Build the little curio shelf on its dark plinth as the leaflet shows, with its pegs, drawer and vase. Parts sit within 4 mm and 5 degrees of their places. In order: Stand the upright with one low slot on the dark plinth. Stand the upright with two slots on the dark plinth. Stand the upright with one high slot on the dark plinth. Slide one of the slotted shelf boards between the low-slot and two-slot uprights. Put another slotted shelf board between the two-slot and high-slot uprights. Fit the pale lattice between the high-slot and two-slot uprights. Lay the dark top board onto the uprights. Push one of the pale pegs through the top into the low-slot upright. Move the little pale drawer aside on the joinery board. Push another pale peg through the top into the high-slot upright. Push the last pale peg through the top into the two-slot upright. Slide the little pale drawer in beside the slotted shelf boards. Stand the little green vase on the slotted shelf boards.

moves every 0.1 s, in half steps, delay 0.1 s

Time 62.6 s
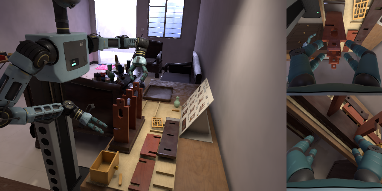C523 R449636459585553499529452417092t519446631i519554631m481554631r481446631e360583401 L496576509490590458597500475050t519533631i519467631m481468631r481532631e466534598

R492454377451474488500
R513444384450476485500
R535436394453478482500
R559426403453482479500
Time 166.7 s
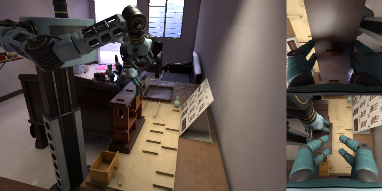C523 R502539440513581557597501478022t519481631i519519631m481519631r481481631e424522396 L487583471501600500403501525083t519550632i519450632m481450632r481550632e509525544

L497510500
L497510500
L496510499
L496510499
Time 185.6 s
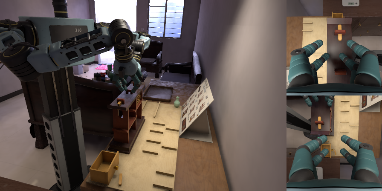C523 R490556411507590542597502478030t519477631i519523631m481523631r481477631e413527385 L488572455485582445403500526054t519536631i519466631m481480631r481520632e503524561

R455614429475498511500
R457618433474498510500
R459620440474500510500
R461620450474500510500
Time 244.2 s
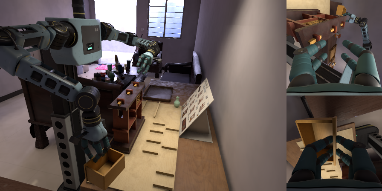C523 R464607376507600495414508550000t519493630i519509631m481509631r481494631e395515384 L502561510461544419503412452036t519526631i519474631m481474631r481526631e478530617

R456520585500454503500 L523484491492470576500e503518490
R436540590500450503500 L529484493490472575500e503516490
R410546581500458503500 L532484495490472575500e502516491
R389546572500468503500 L534484497490474575500
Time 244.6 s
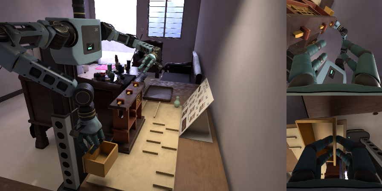C523 R456611389506600497404507527000t519493630i519509631m481509631r481494631e391511384 L507558508461521410549422461036t519526631i519474631m481474631r481526631e479533615

R378540566502480504500 L538486498489474576500
R380534564 L543490502489476576500
R400528568e477482509 L549492504488478578500
R423524574e488500505 L552496506486478577500
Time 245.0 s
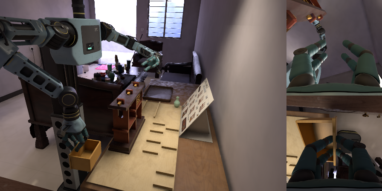C523 R436618400505600497401505515000t519493630i519509631m481509631r481494631e385506386 L513555507470499404583451474036t519526631i519474631m481474631r481526631e479536614

R451522584500502500500 L555498512486480577500
R475520593500504500500t500526484m500462469 L557504516483480577500
R503518603500504500500 L558506517480482577500
R523516610500504500500 L560510521480482577500
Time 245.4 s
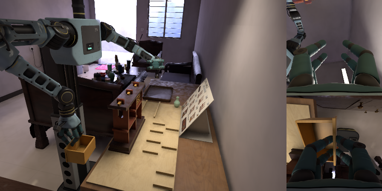C523 R428622415505600497402505517000t519493630i519509631m481509630r481494631e385508386 L524555509487481403599493488036t519526631i519474631m481474631r481526631e478540612

R538512617501504498500 L561514524478482577500
R546508621501506498500 L561520527476484576500
R552500623503506497500 L560524531472484575500e493522489
R556496624503506497500 L560530534470484574500
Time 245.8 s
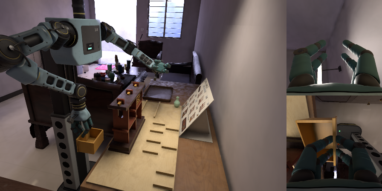C523 R435624434505600497402506520000t519493630i519509631m481509630r481494631e396522384 L535557513508467406593537495036t519526631i519474631m481474631r481526631e477545610

R559490624503506497500e608598529 L559534538470486574500
R559490621503504497500e609594543 L556538539467486574500
R555494603501504496500e598578547 L554542542464486572500
R549500579 L551548545461486569500
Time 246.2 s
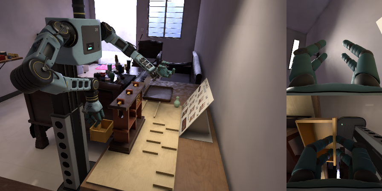C523 R445623455507600498403507523000t519493630i519509631m481509630r481494631e414539388 L546563519533459415569572492036t519526631i519474631m481474631r481526631e475549608

R537504546 L547550547460486568500
R525506520 L544552547458486567500
R512504505 L540556546455486564500
L536562548455486561500
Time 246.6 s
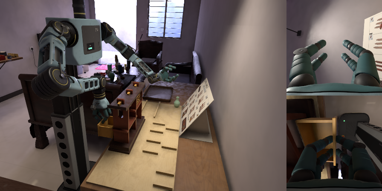C523 R451624463507600498403508524000t519493630i519509631m481509630r481494631e425547394 L556572528556458428536590475036t519526631i519474631m481474631r481526631e473554606

Rt500525485r500538466 L531566551453484560500
L528568554450484560500
L524570556447482558500
L520572555447482555500
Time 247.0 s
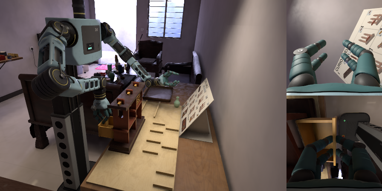C523 R452624463508600498403508524000t519493630i519509631m481509630r481494631e425547394 L562583537576464446507587451036t519526631i519474631m481474631r481526631e470558604

L512576554444480552500
L507580555444478549500
L501582555442476548500e481522482
L498584556441476547500
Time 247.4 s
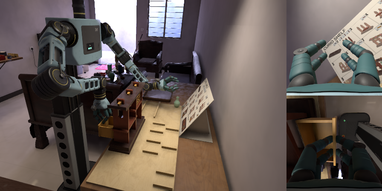C523 R452624463508600498403508524000t519493630i519509631m481509630r481494631e425547394 L565597547590475466490566425036t519526631i519474631m481474631r481526631e466563601

L491586555440474544500
L484588554440472541500
L475590552439470540500
L472586550441470537500
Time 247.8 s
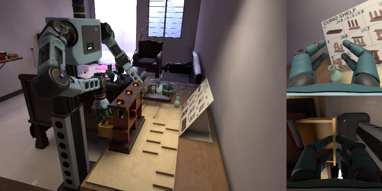C523 R452624463508600498403508524000t519493630i519509631m481509630r481494631e425547394 L564613557599491486490532406036t519526631i519474631m481474631r481526631e462567598

L476574542451474532500
L480556530462480524500
L489532520477488515500
L494514508
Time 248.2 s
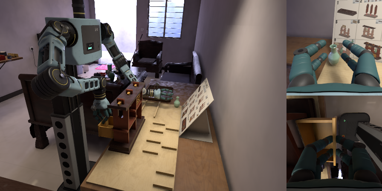C523 R452624463508600498403508524000t519493630i519509631m481509630r481494631e425547394 L560625565600507501501503400036t519526631i519474631m481474631r481526631e458570596

hold
L497500500
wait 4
R498500499 L499498502
hold
hold
R497500500
Rt500524486i500462468r500539466
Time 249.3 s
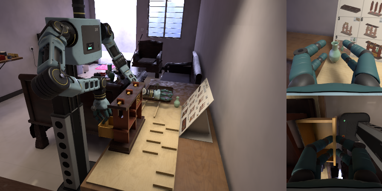C523 R452625463508600498403508524000t519493630i519509631m481509630r481494631e425547394 L560627565600509502502500400036t519526631i519474631m481474631r481526631e458570596

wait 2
R500498500
R502498501500502500500
R507498501
R510498500497502500500
R511498499
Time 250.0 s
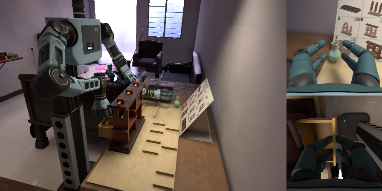C523 R452625463507600498403508524000t519493630i519508631m481509630r481494631e425547395 L560627565600509502502500400036t519526631i519474631m481474631r481526631e458570596

R513498497
R513500497
R513500497
R511500499
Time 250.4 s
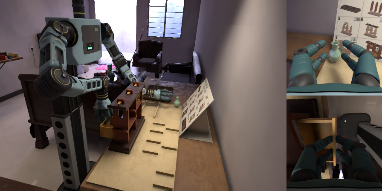C523 R455625463507600497403508525000t519493630i519508631m481509630r481494631e426548395 L560627565600509502502500400036t519526631i519474631m481474631r481526631e458570596

R513498497
R513498497
R511498496
R511500496
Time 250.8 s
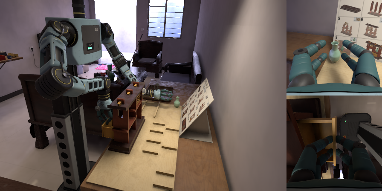C523 R457625462507600497403508525000t519493630i519508631m481509630r481494631e427547395 L560627565600509502502500400036t519526631i519474631m481474631r481526631e458570596

R511500496
R513500497
R513498497
R513498497
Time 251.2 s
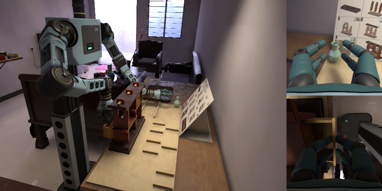C523 R459625461507600497403508525000t519493630i519508631m481509630r481494631e428547395 L560627565600509502502500400036t519526631i519474631m481474631r481526631e458570596

R511500496
R511500496
R511500496
R513498497
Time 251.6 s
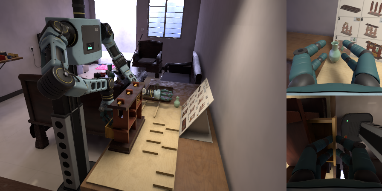C523 R462625461507600497403508525000t519493630i519508631m481509630r481494631e429547396 L560627565600509502502500400036t519526631i519474631m481474631r481526631e458570596

R511498496
R507498498
hold
hold
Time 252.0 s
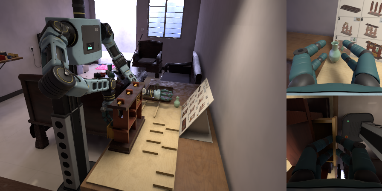C523 R464625460507600497403508525000t519493630i519508631m481509630r481494631e429547396 L560627565600509502502500400036t519526631i519474631m481474631r481526631e458570596

hold
Rt500517492i500471480m500470480r500530478
Rt500505498i500491496m500490496r500510495
Rt500499500i500501500m500501500r500499500
R498500499t500497500i500503500m500504500r500497500
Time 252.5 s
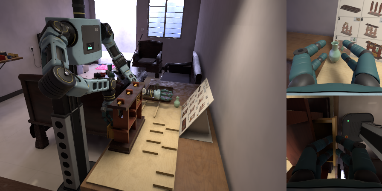C523 R464625460507600497403508525001t519492631i519510631m481509631r481492631e429547396 L560627565600509502502500400036t519526631i519474631m481474631r481526631e458570596

Rt500495500i500505500m500505500r500494500
Rt500493500i500506500m500506500r500493500
Rt500495500i500504500m500504500
Ri500501500m500501500r500497500
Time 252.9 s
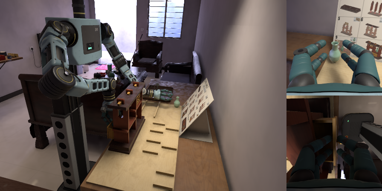C523 R464625460507600497403508525013t519486631i519515631m481515631r481486631e429547396 L560627565600509502502500400036t519526631i519474631m481474631r481526631e458570596

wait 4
R499496502
R499490502
R496480502
R489474501
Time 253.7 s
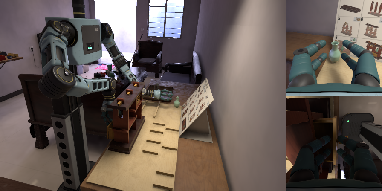C523 R464624460507600497403508525014t519484631i519515631m481515631r481484631e429547396 L560627565600509502502500400036t519526631i519474631m481474631r481526631e458570596

R479472503
R464480509501500498500
R453492513499500494500
R454514509495500481500
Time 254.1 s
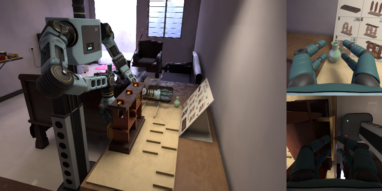C523 R462620461508600497403508525014t519484631i519515631m481515631r481484631e428546395 L560627565600509502502500400036t519526631i519474631m481474631r481526631e458570596

R464528515494500466500e494516508
R477532525497500466500e570482516
R485528519497498472500e652436539 L500498500
R493526502495498481500e703400581
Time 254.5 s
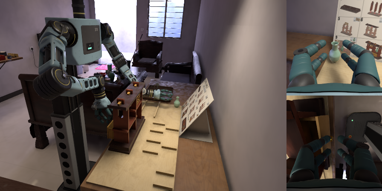C523 R455624464522597495406523524014t519484631i519515631m481515631r481484631e428547395 L560626565600509502502500400036t519526631i519474631m481474631r481526631e458570596

R505526475491500485500e675400592 L502500501
R513524469491502492500e607432568
R511518478e548468537
R503510490
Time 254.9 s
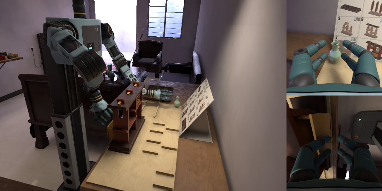C523 R456628463533594493409534523014t519484631i519515631m481515631r481484631e457533408 L561627566600509502502500400036t519526631i519474631m481474631r481526631e458570596

hold
hold
hold
hold
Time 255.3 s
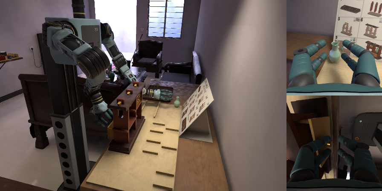C523 R456629462533594492409534523014t519484631i519515631m481515631r481484631e458532409 L560626565600509502502500400036t519526631i519474631m481474631r481526631e458570596

hold
R498500499498500499500
R500500500
hold
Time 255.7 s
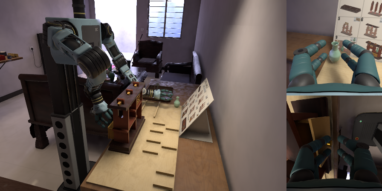C523 R457630462533594491409534523014t519484631i519515631m481515631r481484631e459532409 L560627565600509502502500400036t519526631i519474631m481474631r481526631e458570596

hold
hold
hold
R498498499
R504498498
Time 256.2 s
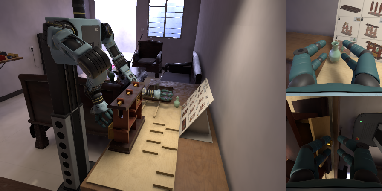C523 R457630462533594491409534523014t519484631i519515631m481515631r481484631e459532410 L560627565600509502502500400036t519526631i519474631m481474631r481526631e458570596

R508498496e494498492
R511500496e490500490
R512500495e489502488
R514500496e490500490
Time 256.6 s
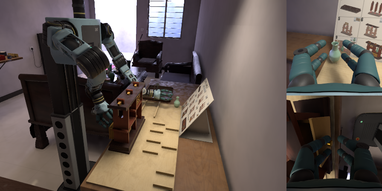C523 R459629462533594491409534523014t519485631i519515631m481515631r481484631e458532409 L560627565600509502502500400036t519526631i519474631m481474631r481526631e458570596

R514500496e490500490
R513500497e490500490
R511500496e490502490
R514500496e490500490
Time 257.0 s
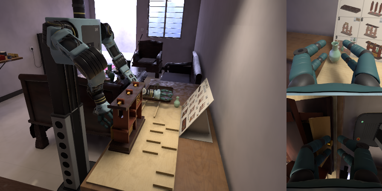C523 R461629461533594491409534523014t519485631i519515631m481515631r481484631e456532407 L560627565600509502502500400036t519526631i519474631m481474631r481526631e458570596

R514500496e490500490
R514498496e490500490
R510498498
hold
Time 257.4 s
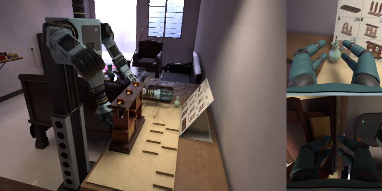C523 R464629460533594491409534523014t519485631i519515631m481515631r481484631e455532405 L560627565600509502502500400036t519526631i519474631m481474631r481526631e458570596

hold
R498500499
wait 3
R490498502 L513502500
R481494505e488510493 L530506499
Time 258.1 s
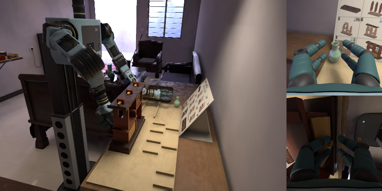C523 R464629460533594491409534523014t519485631i519515631m481515631r481484631e454532405 L560627565600509502502500400036t519526631i519474631m481474631r481526631e458571596

R467490509e491512498 L545510496
R457488511e511500512 L552512496
R458488510e528490526 L548512498
R468490507e534484531 L541510500
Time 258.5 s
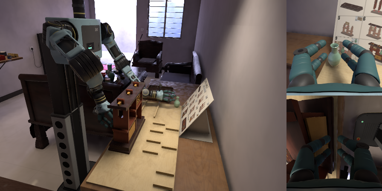C523 R460628461533594491409534523014t519485631i519515631m481515631r481484631e454533405 L567628565600509502502500400036t519526631i519474631m481474631r481526631e463571590

R479494503500500500500e522490521 L531508500
Re512492510 L523504501
R494500501 L513502500
hold
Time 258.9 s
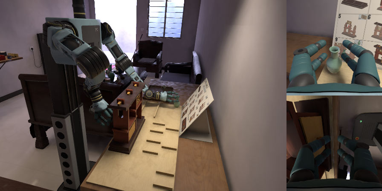C523 R456627462533594491409535523014t519485631i519515631m481515631r481484631e458531408 L573630565600509502502500400036t519526631i519474631m481474631r481526631e468570583

hold
hold
hold
Lt500494500i500505500m500506500r500495500
hold
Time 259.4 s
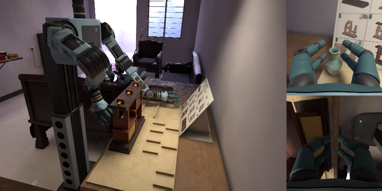C523 R456627462533594491409534523014t519485631i519515631m481515631r481484631e458531409 L574630565600509502502500400036t519526631i519474631m481474631r481526631e469570582

Lt500494500r500495500
Lt500494500i500505500m500506500r500495500
Lt500494500i500505500m500506500r500495500
Lt500494500m500506500r500495500
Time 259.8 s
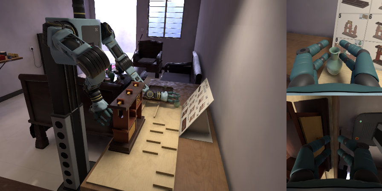C523 R456627462533594491409534523014t519485631i519515631m481515631r481484631e458531409 L574630565600509502502500400022t519518631i519480631m481481631r481520631e469570582

Lt500494500i500505500m500506500r500495500
Lt500494500i500505500m500503500r500498500
Lt500494499m500500499r500500499
Lt500494499i500505500m500500499r500500499
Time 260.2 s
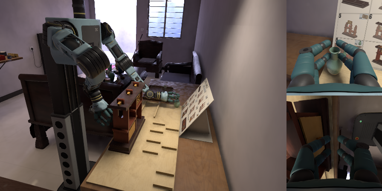C523 R456627462533594491409534523014t519485631i519515631m481515631r481484631e458531409 L574630565600509502502500400009t519511631i519485631m481485632r481517632e469570582

Lt500495500i500505500
Lt500496500i500505500
Li500505500r500500501
Li500505500r500501500
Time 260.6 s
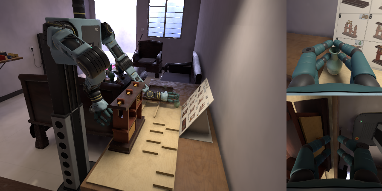C523 R456627462533594491409534523014t519485631i519515631m481515631r481484631e458531409 L574630565600509502502500400000t519505631i519490631m481484631r481518631e469570582

Li500505500
Lt500497499i500504498m500505499r500495499
Lt500496498i500505497m500506498r500494498
hold
hold
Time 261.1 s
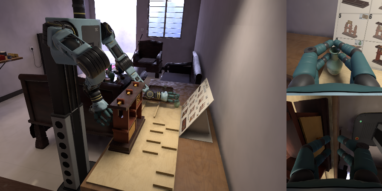C523 R456627462533594491409534523014t519485631i519515631m481515631r481484631e458531409 L574630565600509502502500400000t519505631i519492631m481485631r481517631e469570582

R489494507503506505500e489504488 Lr500495499
R480486515509514515500
R464478525514526527500
R452470533519534537500 L498496499
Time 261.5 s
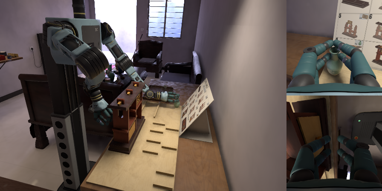C523 R455626463530595492409531526014t519485631i519515631m481515631r481484631e457532407 L574630565600509502502500400000t519504631i519492631m481486631r481517631e469570582

R447466539523540542500 L498490499
R444464542524542546500 L496480499i500504498
R442464543526542547500e481486476 L491466498
R443464544526542547500 L481454495
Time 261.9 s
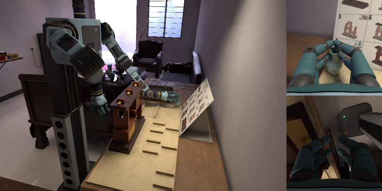C523 R446621470506600499413506548014t519485631i519515631m481515631r481484631e454530404 L574629565600509502502500400000t519504631i519492631m481486631r481517631e469570584

R453458547526544544500 L449452484498504499500t500498499e457494565
R468450551527546543500 L414458473500506497500e442494571
R483440556529548540500 L381466465501508498500e432492571
R494434560531548538500 L365472459501508498500e428492562
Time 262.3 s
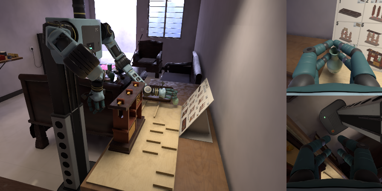C523 R437614478482597516430476568014t519485631i519515631m481515631r481484631e450529400 L567622563600509501501500400000t519504631i519492631m481486631r481517631e461570594

R502430564529548537500 L359472457501508498500e430488554
R506428565529550537500 L356474454500508497500e435488545
R506428565530550535500 L356474454500508497500e440488539
R508428563530550535500 L356476454500508497500
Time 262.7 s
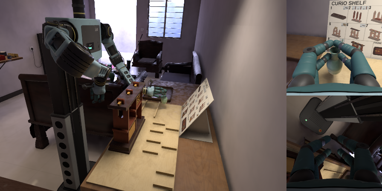C523 R437602489469587539460451577014t519485631i519515631m481515631r481484631e447527397 L544618555599510496496501400000t519504631i519492631m481486631r481517631e449568605

R517430558530552535500 L355474456500508497500
R531430551532554534500 L356474454500508497500i500504498
R549432541530554533500 L359474448500508497500
R564432532529556531500 L365476441500510497500t500498499
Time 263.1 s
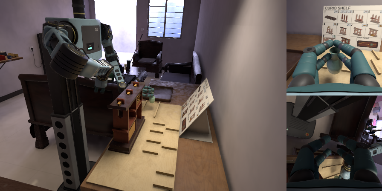C523 R439589500468571562496433574014t519485631i519515631m481515631r481484631e442528394 L520613548599509491491501400000t519504631i519492631m481486631r481517631e439565610

R575432528529556531500 L372476426500510500500e456508487
R578432528529558531500 L379476414500512500500
R578432528528558529500 L386476406498512499500
R578434525528558529500 L385476403500514497500
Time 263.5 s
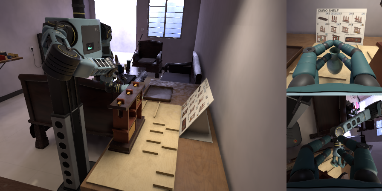C523 R452577506480554582531425558014t519485631i519515631m481515631r481484631e438528391 L498609536599510486486501401000t519505631i519492631m481486631r481517631e431566609

R578440515527558530500 L385476400500514497500
R581448505527558530500 L385474400500514497500
R587458486524558530500e486482489 L387474402498514499500i500503498e455522445
R591466471523558529500e486472489 L391476400500514500500e459522440
